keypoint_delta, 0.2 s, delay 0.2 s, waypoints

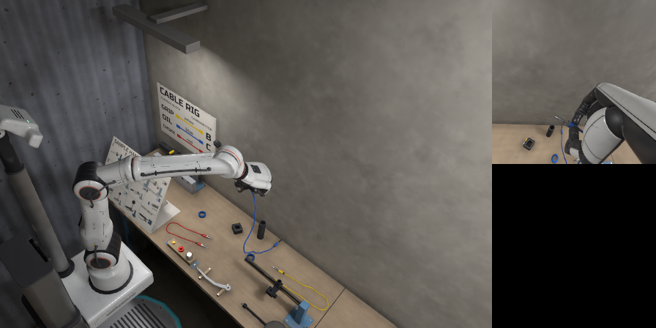R 90 1009 961, -9 97 21, 92 0 40, 0, tips 24 53 154, 26 79 156, 9 64 89, -14 61 79, -32 59 72. Base. Camera 1439, 5 68 74, 100 -8 0

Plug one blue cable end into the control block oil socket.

R415431495504498514516498506t503519490i504482489m500500500r500500500l501500500 B500500500
